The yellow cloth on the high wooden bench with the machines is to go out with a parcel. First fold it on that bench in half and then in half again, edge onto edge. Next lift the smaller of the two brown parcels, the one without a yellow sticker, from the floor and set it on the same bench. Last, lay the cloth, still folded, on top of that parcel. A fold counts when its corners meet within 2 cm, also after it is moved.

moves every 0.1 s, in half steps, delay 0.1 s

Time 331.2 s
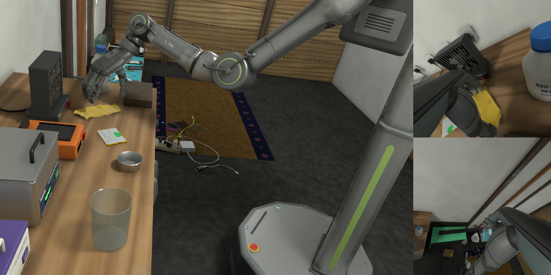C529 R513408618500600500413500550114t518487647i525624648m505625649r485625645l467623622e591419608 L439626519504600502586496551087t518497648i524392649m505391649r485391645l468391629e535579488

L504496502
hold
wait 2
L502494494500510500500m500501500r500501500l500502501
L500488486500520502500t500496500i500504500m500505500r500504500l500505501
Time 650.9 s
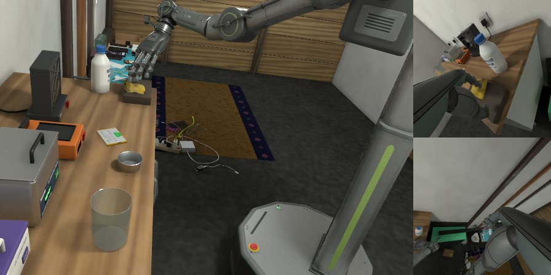C529 R513408618500600500413500550114t518487647i525624648m505625649r485625645l467623622e591418607 L463624571505600495546502589081t519453647i525378649m505330633r481338626l462368617e537558541

L504496496t500501500
hold
hold
hold
L504498498
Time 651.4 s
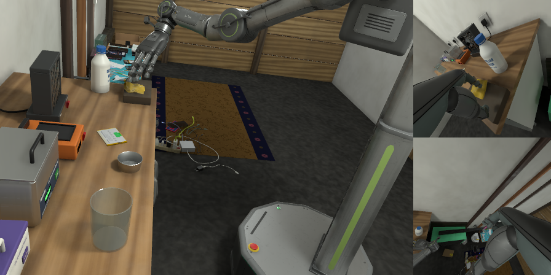C529 R513408618500600500413500550114t518487647i525624648m505625649r485625645l467623622e591418607 L463624571505600495546502589082t519454647i525378649m505330633r481338626l462368617e538559541

L504504498496504498500
L506510496494508496500
L506516496494508496500
L506516496
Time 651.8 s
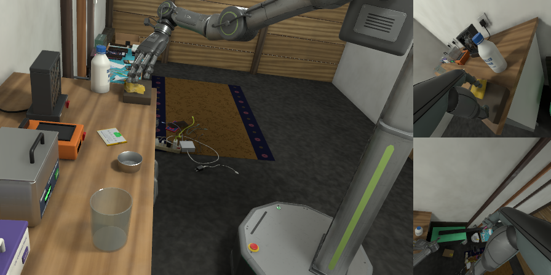C529 R513408618500600500413500550114t518487647i525624648m505625649r485625645l467623622e591418607 L464626571506600492548504587082t519454647i525378649m505330633r481338626l462368617e537558541

L506510498498502500500
hold
L504498498
Lt499505501
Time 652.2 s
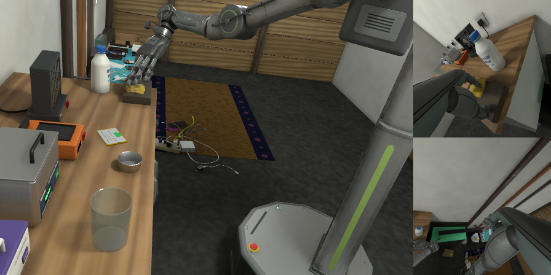C529 R513408618500600500413500550114t518487647i525624648m505625649r485625645l467623622e591418607 L464628571507599491550504587082t519454647i525378649m505330633r481338626l462368617e537556542

Lt499513502
Lt499515502
Lt499515501
L506500498t499515501
L506502498t500510500
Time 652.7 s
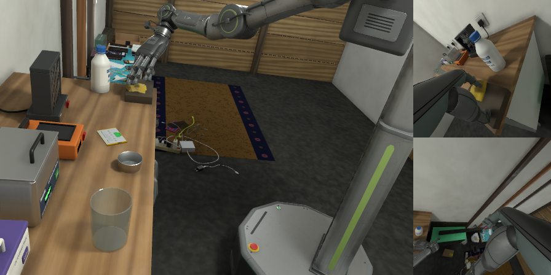C529 R513408618500600500413500550114t518487647i525624648m505625649r485625645l467623622e591418607 L464628571507599491550504587094t517466649i525378649m505330633r481338626l462368617e537556542

hold
hold
Lt501504501
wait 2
Li500502500
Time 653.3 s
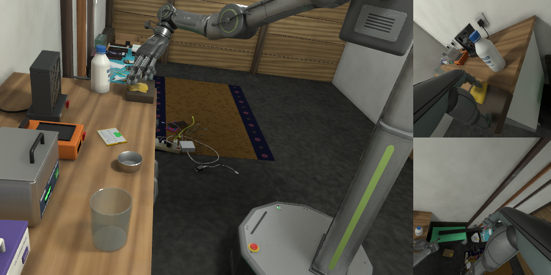C529 R513408618500600500413500550114t518487647i525624648m505625649r485625645l467623622e591418607 L463628571507599491550504587101t517473649i525378649m505330633r481338626l462368617e537556542

Li501502500
Li501503500
Li500505500
Li500506500
Li500506500
Li500507500
Li500506500
hold
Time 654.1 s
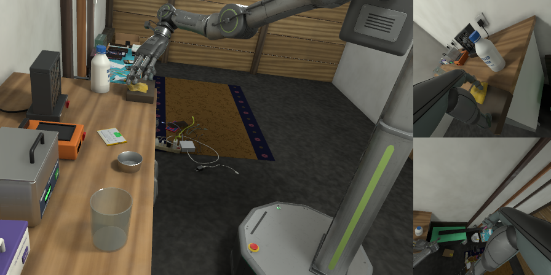C529 R513408618500600500413500550114t518487647i525624648m505625649r485625645l467623622e591418607 L463628571507599491550504587095t517473649i525389649m505330633r481338626l462368617e537556542

Li500502500
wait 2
L506502494
L504502492498500498500
L502500488
L502500484
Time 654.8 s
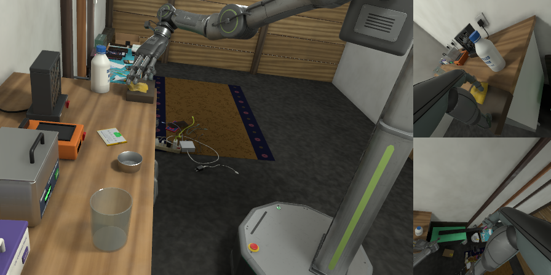C529 R513408618500600500413500550114t518487647i525624648m505625649r485625645l467623622e591418607 L463628571507599491550504587094t517474649i525393649m505330633r481338626l462368617e537556542

L501500480
L501502476
L499502476
L501500480
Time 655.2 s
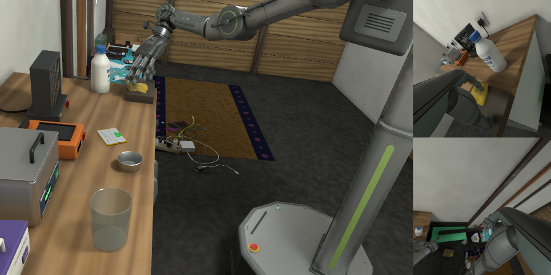C529 R513408618500600500413500550114t518487647i525624648m505625649r485625645l467623622e592418607 L463627569508599491550504587098t518478649i525393649m505330633r481338626l462368617e536557540

L500500484
Lt500498500
hold
hold
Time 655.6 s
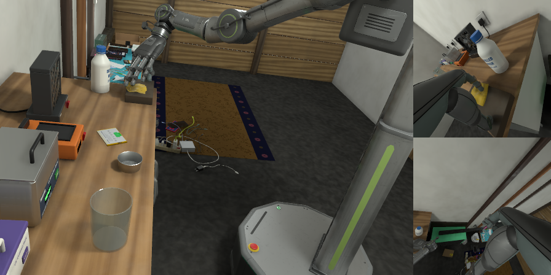C529 R513408618500600500413500550114t518487647i525624648m505625649r485625645l467623622e592418607 L462627566508599491550504587099t517479649i525393649m505330633r481338626l462368617e537559539

hold
Lt505516499
Lt503516499
hold
Lt498507499
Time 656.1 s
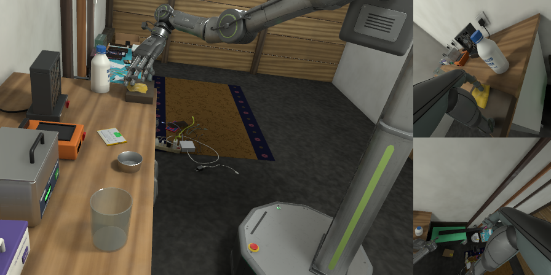C529 R513408618500600500413500550114t518487647i525624648m505625649r485625645l467623622e591418607 L462627566508599491550504587108t520488649i525393649m505330633r481338626l462368617e536559538

L506500498t495505499
Lt492506498
Lt493507498
Lt499507499
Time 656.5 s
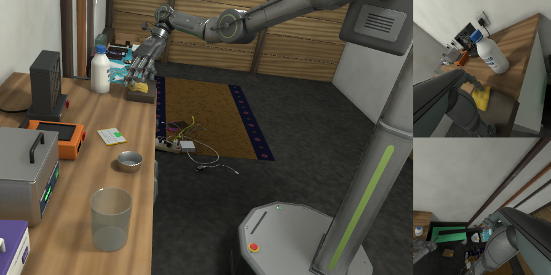C529 R513408618500600500413500550114t518487647i525624648m505625649r485625645l467623622e591418607 L462628566508599491550504587114t515496647i525393649m505330633r481338626l462368617e537559538

Lt504505500
hold
Lt503501500
hold
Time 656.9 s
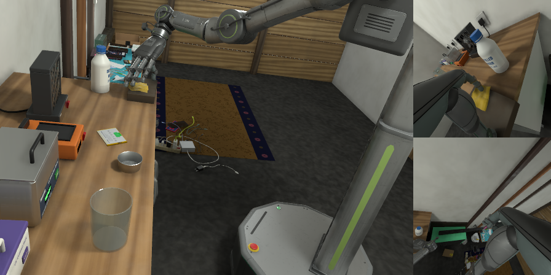C529 R513408618500600500413500550114t518487647i525624648m505625649r485625645l467623622e591418607 L462628566508599491550504587114t516504647i525393649m505330633r481338626l462368617e537559539

hold
Li500516500
hold
Li500514500
hold
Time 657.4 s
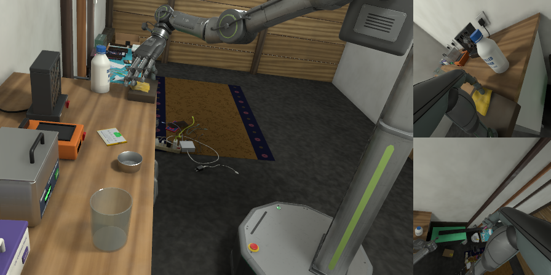C529 R513408618500600500413500550114t518487647i525624648m505625649r485625645l467623622e591418607 L462628566508599491550504587114t517504646i525407649m505330633r481338626l462368617e537559539

hold
hold
hold
hold
hold
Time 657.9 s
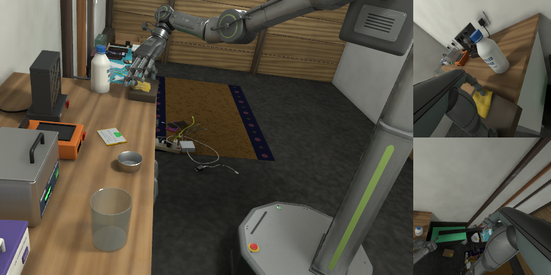C529 R513408618500600500413500550114t518487647i525624648m505625649r485625645l467623622e591418607 L462628566508599490550504587114t517504646i525410649m505330633r481338626l462368617e537559539

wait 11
L504490498
L504480498502500502500
L504468496
L504460496
L504468498
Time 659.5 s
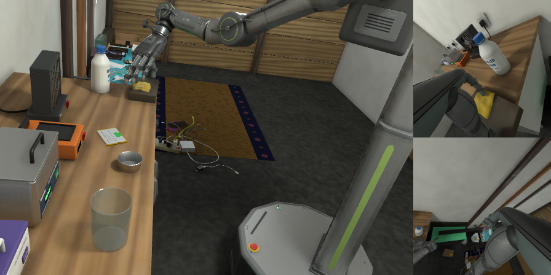C529 R513408618500600500413500550114t518487647i525624648m505625649r485625645l467623622e591418607 L462625566507599491550504587114t517504646i525411649m505330633r481338626l462368617e537561538

hold
L504492498
hold
hold
hold
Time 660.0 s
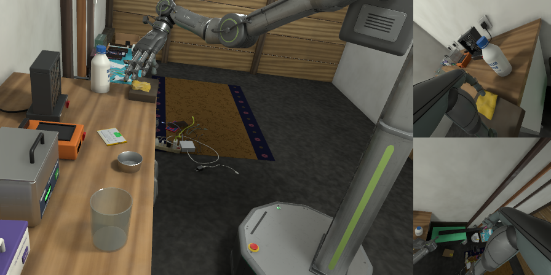C529 R513408618500600500413500550114t518487647i525624648m505625649r485625645l467623622e591418607 L462622566507599491550504587114t517504646i525411649m505330633r481338626l462368617e538562537

L508486506504510502500t501496502i500489500m500548516r504540518l504511507
L512474514508520504500t501492502m500552516r504544518l504514508
L517464519510526506500t501490501i500492500m500544509r503538512l504514508
L517460519510528508500m500517501r501516502l501508504
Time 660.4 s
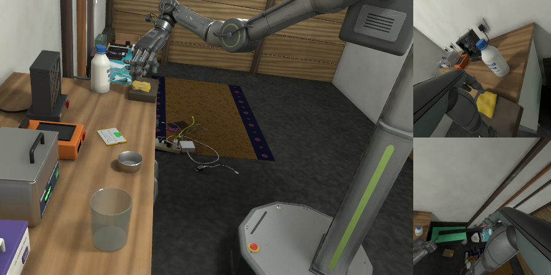C529 R513408618500600500413500550114t518487647i525624648m505625649r485625645l467623622e591418607 L463620567505600494555502583091t518499648i525401649m505377649r485377644l466380624e540565536

L517462519510530506500t500495500m500509500r500510500
L518466517510528506500t500495500m500508500r500510500l500505502
L512476510508520504500m500510500r500511500l501507503
L508486504t500500499m500510500r500505500l501507503
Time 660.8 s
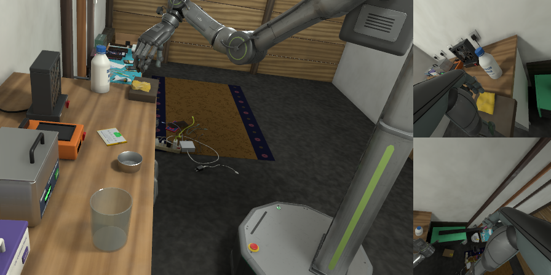C529 R513408618500600500413500550114t518487647i525624648m505625649r485625645l467623622e592418607 L465614571501600499568500573076t518490648i525401649m505391649r485392645l467387627e546573533

Lt500499500m500505500r500505500l500508502
Lt500501500m500499500r500503500l500506501
Lt500494500i500503500m500500499
Lt500499500i500499500m500502500
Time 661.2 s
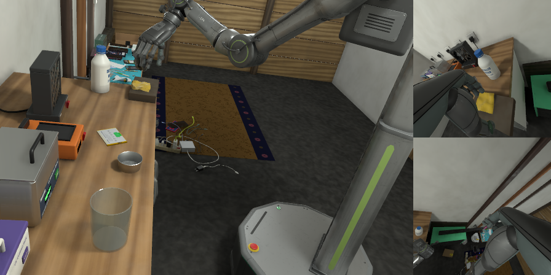C529 R513408618500600500413500550114t518487647i525624648m505625649r485625645l467623622e591418607 L466613571500600500570500571073t518489648i525401649m505397649r485399645l467397630e548574532

Lt500497500i500501500m500502500
Lt500502500i500498500m500502501
L502498502i500499500m500501500
hold
L500498502
hold
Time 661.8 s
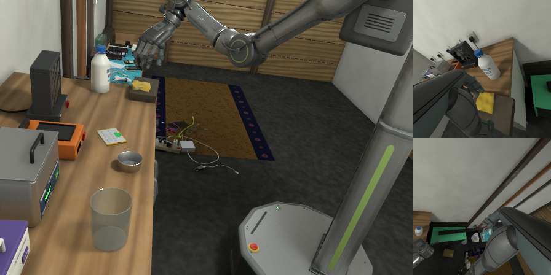C529 R513408618500600500413500550114t518487647i525624648m505625649r485625645l467623622e591418607 L466613571500600500570500571070t518488648i525400649m505400649r485399645l467397630e548574532

hold
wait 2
Lt519493501i501488499m500495501r500499500
Lt551464493i503463492m500478502r499488500l499496499
Lt563436473i504448480m500448494r497463495l495489496
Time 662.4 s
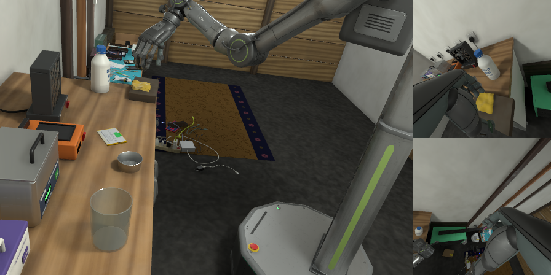C529 R513408618500600500413500550114t518487647i525624648m505625649r485625645l467623622e591418607 L465613571500600500570500571071t522487648i525397649m505399649r485399645l467397630e548574533

Lt542417453i505447470m500430475r495442481l489470485
Lt500422447i503471480m500446473r496451478l487463475
Lt482450466i502488490l491473479
L504498500t488481486i501494494m500495495r499489490
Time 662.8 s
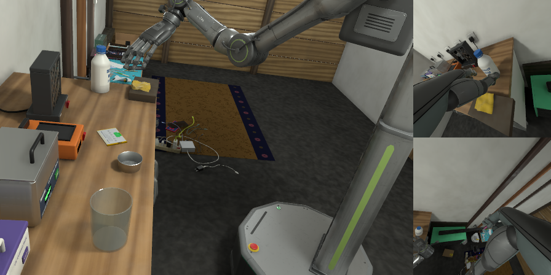C529 R513408618500600500413500550114t518487647i525624648m505625649r485625645l467623622e591418607 L465613571500600500570500571051t586400604i531336622m505327630r481342629l457368616e548574532

Lt496500502i497507508m500507506l499495494
Lt497518512i489543528m499553524r500524515l500507506
Lt485533515i489583533m501607504r504586517l506549521
Lt471546508i494591518m503611459r508614476l517590499
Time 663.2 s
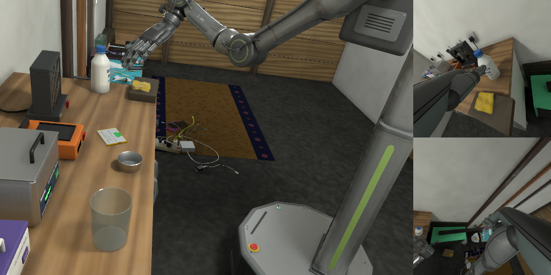C529 R513408618500600500413500550114t518487647i525624648m505625649r485625645l467623622e591418607 L465613571500600500570500571025t570385596i526346632m504337637r480338625l453356604e548574533

Lt462547494i499560502m503565444r508585444l518583464
Lt473533491i502534494m502519461r504532446l505545451
Lt484519494i501513497l505510468
Li501508498m500502495r500500491l504500489
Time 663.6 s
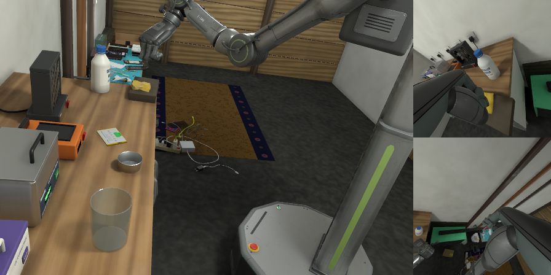C529 R513408618500600500413500550114t518487647i525624648m505625649r485625645l467623622e591418607 L465613571500600500570500571000t533440599i520436650m507447594r488452587l470454583e548574533

L504498502500502500500t498502498i500504499l502500496
L508502516498510502500t498502499i500501500
L511508532496522506500m500500499
L517514546496532508500
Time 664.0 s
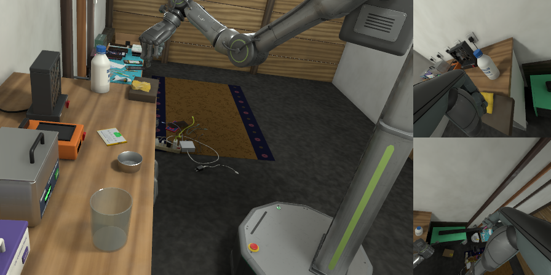C529 R513408618500600500413500550114t518487647i525624648m505625649r485625645l467623622e591418607 L466613572500600500571500570000t526447596i521443648m507448589r488452578l473454572e548574533

L521516553496536508500
L520516555496538508500
L520520557496538510500
L519526553496538510500
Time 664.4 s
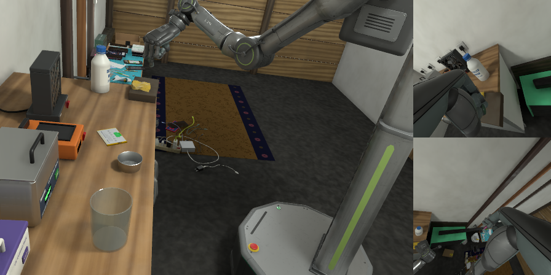C529 R513408618500600500413500550114t518487647i525624648m505625649r485625645l467623622e591418607 L468616580496600498584505555000t525448596i521444648m507448588r488452578l474454571e555576536

L519538549496534508500
L513554532496524506500
L509566520
L504566506
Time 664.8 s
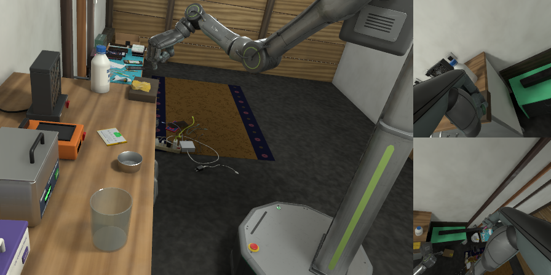C529 R513408618500600500413500550114t518487647i525624648m505625649r485625645l467623622e591418607 L470622589491600496593510537000t525448596i521444648m507448588r488452578l474454571e561579538

L502556500
L502536498
hold
hold
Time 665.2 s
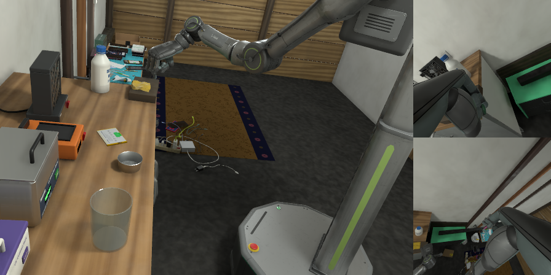C529 R513408618500600500413500550114t518487647i525624648m505625649r485625645l467623622e591418607 L470633590490599495593511535000t525448596i521444648m507448588r488452578l474454571e561579538

hold
L500496488502502500500
L499496478
L495498470
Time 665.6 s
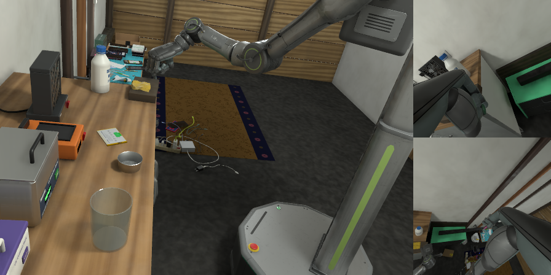C529 R513408618500600500413500550114t518487647i525624648m505625649r485625645l467623622e591418607 L471633589490599496593511535000t525448596i521444648m507448588r488452578l474454571e561579538

L495498468
L495496468
L495498468
L495498468
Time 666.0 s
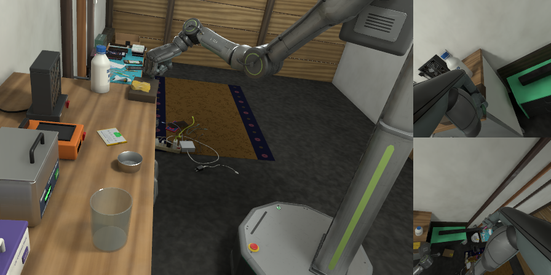C529 R513408618500600500413500550114t518487647i525624648m505625649r485625645l467623622e591418607 L469633584490599497593510534000t525448596i521444648m507448588r488452578l474454571e562582534

L495498470
L499496478
L500498488
hold
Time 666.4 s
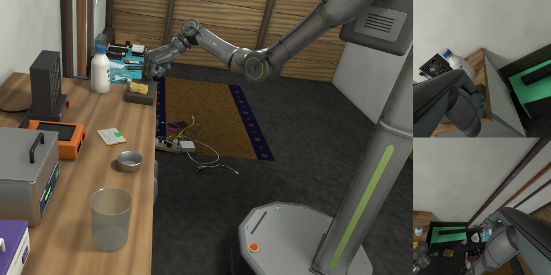C529 R513408618500600500413500550114t518487647i525624648m505625649r485625645l467623622e591418607 L468633579490599497593510534000t525448596i521444648m507448588r488452578l474454571e562584530

hold
hold
L498496490
L497496482
L495498476
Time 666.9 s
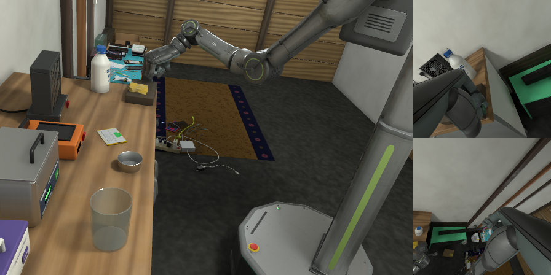C529 R513408618500600500413500550114t518487647i525624648m505625649r485625645l467623622e591418607 L468633578490599497593511534000t525448596i521444648m507448588r488452578l474454571e562584530

L495498474
L495498474
L493498474
L493498474
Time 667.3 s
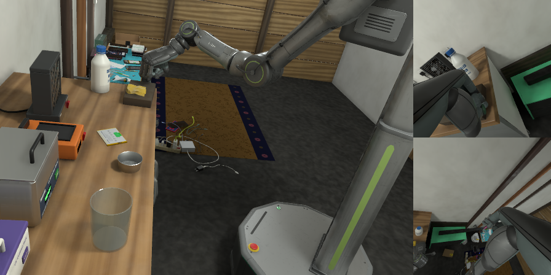C529 R513408618500600500413500550114t518487647i525624648m505625649r485625645l467623622e591418607 L467633574490599497593510534000t525448596i521444648m507448588r488452578l474454571e562586527

L495498476
L496498484
hold
hold
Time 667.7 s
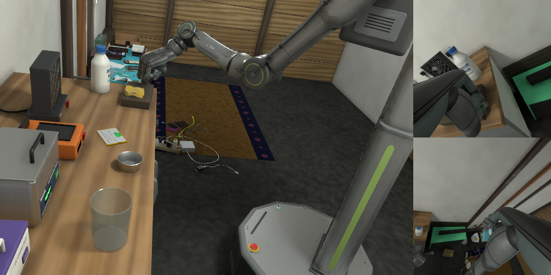C529 R513408618500600500413500550114t518487647i525624648m505625649r485625645l467623622e591418607 L465633571490599497593510534000t525448596i521444648m507448588r488452578l474454571e562587524

hold
L502474508
L504450514500498500500
L504426514
L504418502
